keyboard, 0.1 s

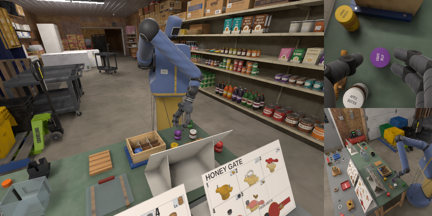R 113 576 882, -35 88 -33, -55 9 83, 51, tips 0 -38 176, 15 36 178, -15 36 178. Base. Camera 1485, -1 44 90, 100 2 0

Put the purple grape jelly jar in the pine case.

> f1 w1
